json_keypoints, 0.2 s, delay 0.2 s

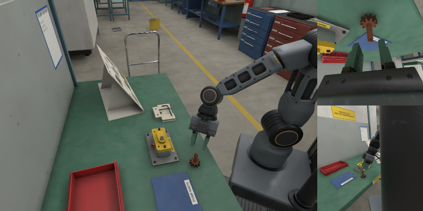R 325 187 92, 1 49 -87, -100 0 -1, 34. Base. Camera 241 696 633, 36 -72 -59, -90 -44 -1
{"arm": {"points": [324.5, 128.2, 196.6, 352.1, 187.4, 92.4, 298.6, 187.3, 92.0]}, "base": [0.0, 0.0, 0.000]}

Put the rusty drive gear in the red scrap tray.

{"arm": {"points": [324.0, 134.0, 188.9, 351.5, 193.6, 84.9, 297.9, 193.4, 84.5]}}
